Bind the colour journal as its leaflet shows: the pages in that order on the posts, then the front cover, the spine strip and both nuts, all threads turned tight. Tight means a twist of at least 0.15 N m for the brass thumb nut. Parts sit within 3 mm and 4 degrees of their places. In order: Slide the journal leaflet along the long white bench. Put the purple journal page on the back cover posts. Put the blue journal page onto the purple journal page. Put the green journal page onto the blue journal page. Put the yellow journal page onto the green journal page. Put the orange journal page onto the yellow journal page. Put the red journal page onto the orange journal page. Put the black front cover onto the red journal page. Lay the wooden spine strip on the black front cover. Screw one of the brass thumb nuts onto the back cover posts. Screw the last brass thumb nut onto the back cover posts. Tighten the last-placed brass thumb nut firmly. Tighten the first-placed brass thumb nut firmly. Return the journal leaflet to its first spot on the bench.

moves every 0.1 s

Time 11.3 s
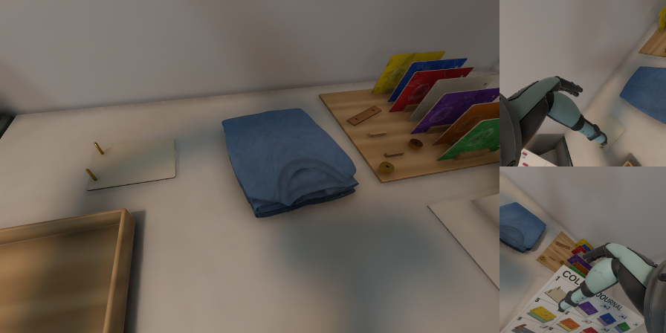C550 R590497281500600500491500600081t513490603i518589604m503590605e630510230 L479494306500600500509500400080t513510603i518411604m503410605e420485258 E496524

R499498498 L499499499
hold
L499500503502500500500e500502502
L500503509506501501500e499502501
L501507516509502502500e498501500
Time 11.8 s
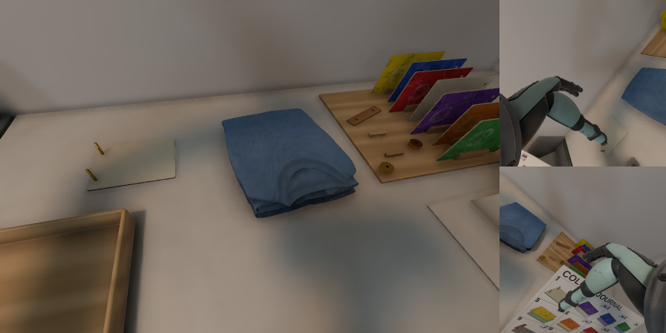C550 R590497281500600500491500600081t513490603i518589604m503590605e630510230 L480495308499600504508504400080t513510603i518411604m503410605e420485258 E496524

L501508523513504503500e496502500
L501509529517507506500e495502500
L502510533521511509500e494503499
L503509535524517513500e492503498
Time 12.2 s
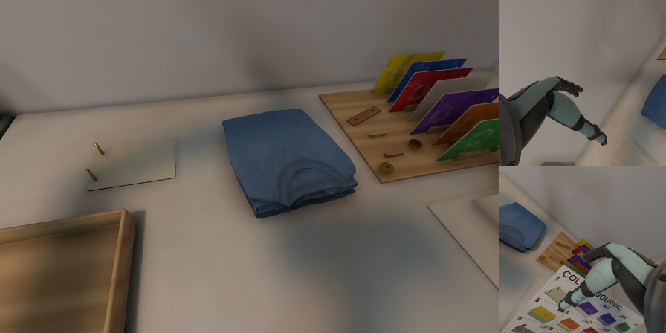C550 R590497281500600500491500600081t513490603i518589604m503590605e630510230 L480500322491596528496527404080t513510603i518411604m503410605e418485257 E496524

L504509535526522518500e490504498
L506509530527527522500e490502497
L510513521526531526500e489503496
L513519511524534530500e490504497
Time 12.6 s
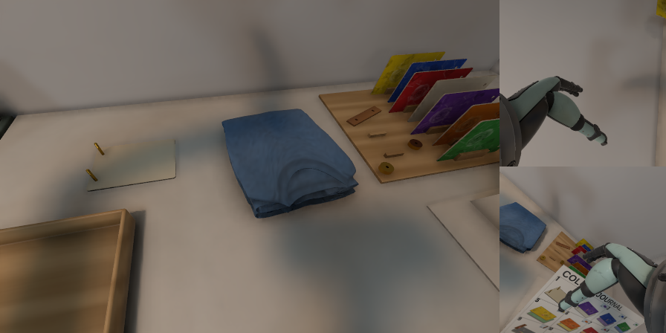C550 R590497281500600500491500600081t513490603i518589604m503590605e630510230 L482503335481577561456549425080t513510603i518411604m503410605e414486254 E496524

L514526502521535532500e490504497
L513531494517534531500e491503497
L510535487513532529500e492504498
L507534483510528525500e493504498
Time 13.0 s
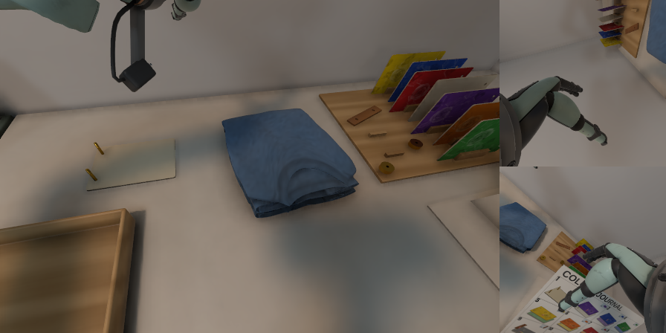C550 R590497281500600500491500600081t513490603i518589604m503590605e630510230 L490517336493545589406527479080t513510603i518411604m503410605e410486252 E496524

L504529483507523520500e495503499
L502522486504517514500e497502500
L500513491501510508500e499501501
L499505496500504503500
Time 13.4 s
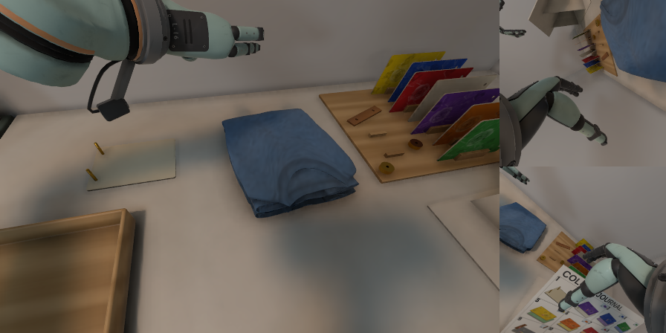C550 R590497281500600500491500600081t513490603i518589604m503590605e630510230 L492526331506538592400506504080t513510603i518411604m503410605e408487251 E496524

hold
hold
hold
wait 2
L499497498
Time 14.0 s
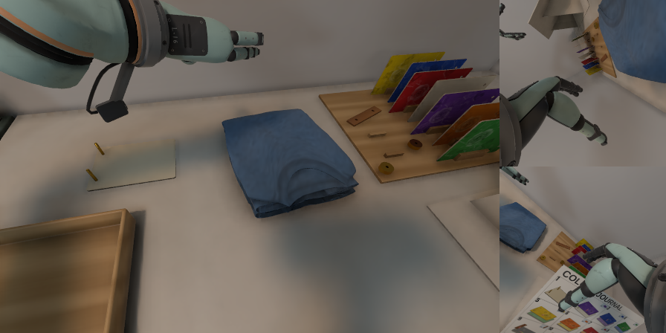C550 R590497281500600500491500600081t513490603i518589604m503590605e630510230 L491527331507539592400505506080t513510603i518411604m503410605e408487252 E496524

L499496497
hold
hold
hold
hold
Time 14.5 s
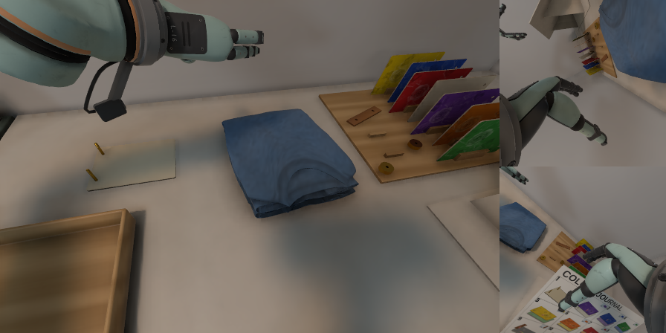C550 R590497281500600500491500600081t513490603i518589604m503590605e630510230 L491527330507539592400505506080t513510603i518411604m503410605e408487251 E496524

L501498498502503502500
L505498495505508505500
L508497492508513508500
L511498488512519512500
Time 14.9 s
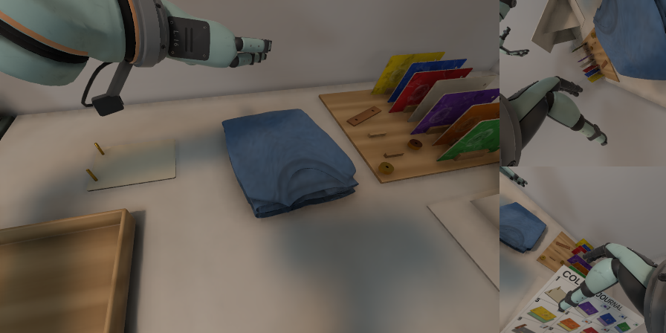C550 R590497281500600500491500600081t513490603i518589604m503590605e630510230 L495526328518531593402494521080t513510603i518411604m503410605e408487251 E496524

L513500483516525517500
L513504479519530521500
L510509475521535525500
L503516473523539528500e498506504
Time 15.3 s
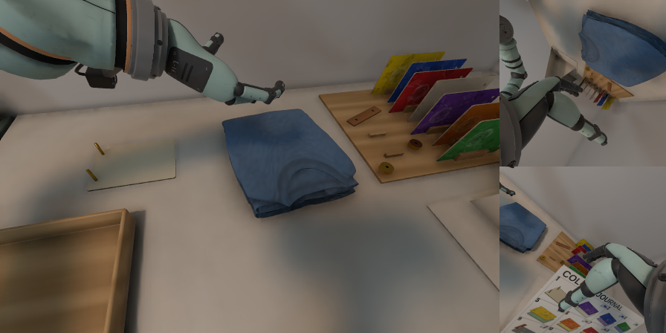C550 R590497281500600500491500600081t513490603i518589604m503590605e630510230 L501529318553517583431452554080t513510603i518411604m503410605e408487251 E496524

L494523472525541532500e497508505
L484530474524543535500e498507505
L472533478522543538500e500506505
L460534484520542540500e500505504
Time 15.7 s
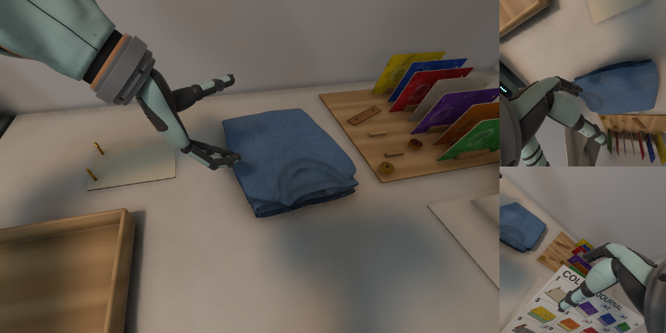C550 R590497281500600500491500600081t513490603i518589604m503590605e630510230 L494543306583533545506414551080t513510603i518411604m503410605e406489252 E496524

L450532490516540541500e501504504
L442526496512536542500e501504505
L438518501508530541500e501504505
L438510504505524539500e503503505
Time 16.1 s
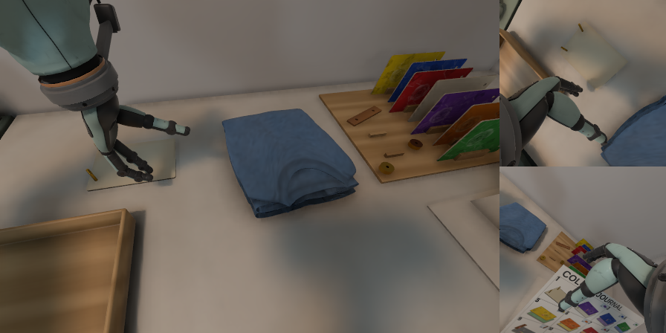C550 R590497281500600500491500600081t513490603i518589604m503590605e630510230 L471554304569570515567429521080t513510603i518411604m503410605e405491252 E496524

L441503505502519536500e502504505
L447496505500514533500e503503505
L454492504499509528500e503503505
L463491502499505523500e503503505
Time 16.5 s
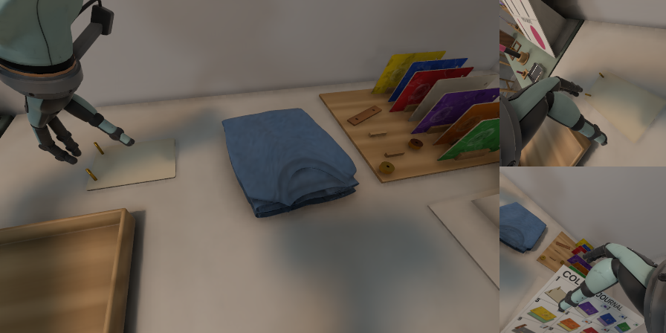C550 R590497281500600500491500600081t513490603i518589604m503590605e630510230 L445554306528596502596472501080t513510603i518411604m503410605e404492252 E496524

L471491501499503518500e503502504
L479492500499501513500e503502504
L486494500499500509500e503502504
L493496499e503501504
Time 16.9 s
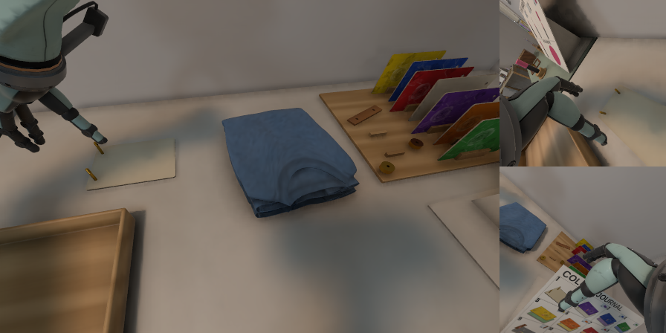C550 R590496281500600500491500600081t513490603i518589604m503590605e630509230 L437552306512599500599488500080t513510603i518411604m503410605e404492253 E496524

Le502501503
L499498499500500501500
hold
hold
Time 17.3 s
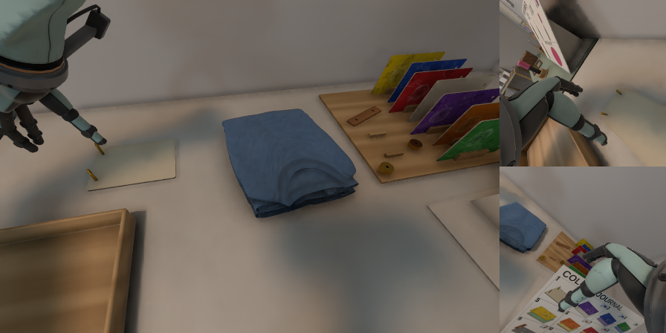C550 R590497281500600500491500600081t513490603i518589604m503590605e630510230 L436552306510600500600490500080t513510603i518411604m503410605e404492253 E496524

hold
L500504498500500499500t500499500i500501500m500502500
L500509498500501499500t500493501i500507501m500507500
L499512499500502498500t500489501i500512501m500512500
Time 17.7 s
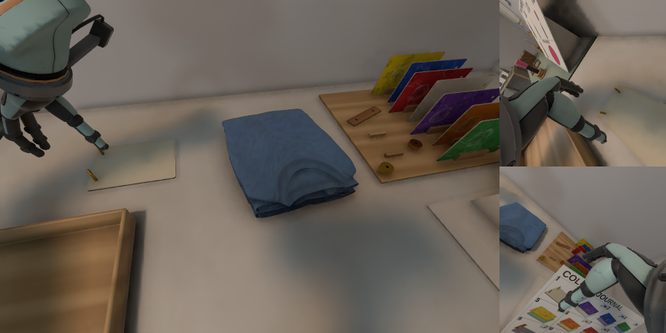C550 R590497281500600500491500600081t513490603i518589604m503590605e630510230 L436554306510599500599490499080t513509604i518413605m503413605e404494254 E496524

L499513499t500485501i500514501m500512500
L499514499500501498500t500487500i500512500m500512500
L499513499500502498500t500488500i500511500m500512500
L499511499t500488500i500511500m500512500
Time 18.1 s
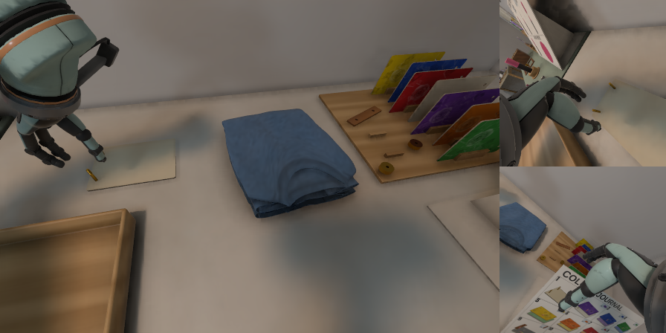C550 R590497281500600500491500600081t513490603i518589604m503590605e630510230 L436561306513599499599487496049t513491604i518431605m504429605e402497255 E496524

L499510499t500494500i500505500m500507500
L500509499t500495500i500505500m500505500
L500507499t500501500i500501500m500501500
L499507499t500492499i500507499m500503499
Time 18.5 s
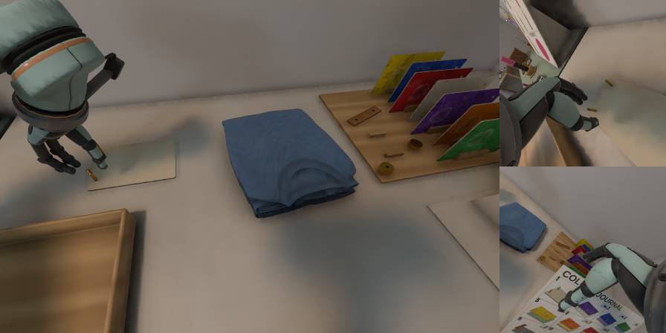C550 R590497281500600500491500600081t513490603i518589604m503590605e630510230 L436566306513599499599486496038t513486605i518436606m504435605e401499256 E496524

L499507498t500499500i500501500m500502500
L500506498t500493499i500506499m500503499
L500506499t500501500i500498500m500501500
L501505499
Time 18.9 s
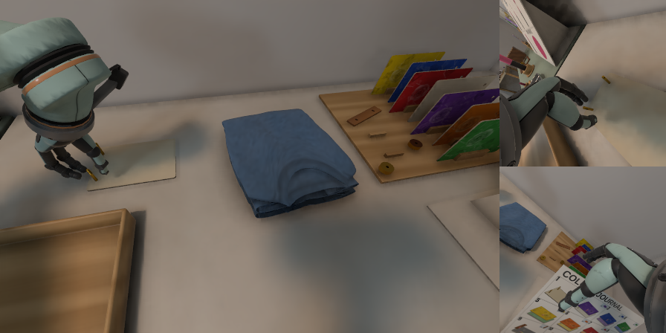C550 R590497281500600500491500600081t513490603i518589604m503590605e630510230 L436569306514599499599486496030t513481604i518440605m504438605e401501257 E496524

L503503499
L505501499
L507500498
L508499498
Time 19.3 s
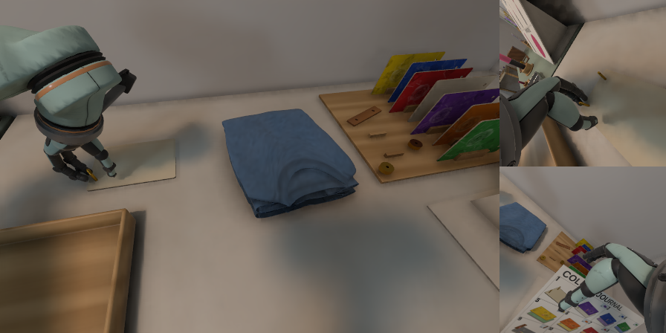C550 R590497281500600500491500600081t513490603i518589604m503590605e630510230 L439570306513599499599487496033t513483604i518437605m504438605e402502258 E496524

L509498498
L511498498
L513498498500501500500
L517499498
